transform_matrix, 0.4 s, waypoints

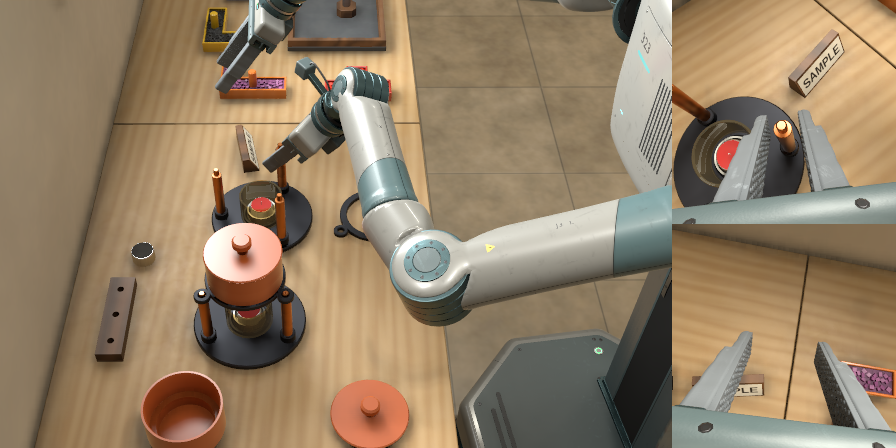R 725 -411 141, 58 -5 -82, -9 -100 0, 64. L 648 -229 89, 47 -39 -79, -63 -78 0, 30. Base. Camera 713 888 1122, -10 -67 -73, -99 14 1
right matrix: 0.813 -0.091 0.576 0.725 -0.077 -0.996 -0.049 -0.411 0.578 -0.004 -0.816 0.141; gripper: 0.064
left matrix: 0.615 -0.630 0.474 0.648 -0.498 -0.776 -0.387 -0.229 0.612 0.002 -0.791 0.089; gripper: 0.030
base: 0.000 0.000 0.000

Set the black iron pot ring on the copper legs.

right matrix: 0.813 -0.091 0.575 0.725 -0.076 -0.996 -0.049 -0.411 0.578 -0.004 -0.816 0.140
left matrix: 0.618 -0.623 0.478 0.630 -0.500 -0.782 -0.372 -0.216 0.606 -0.009 -0.796 0.139
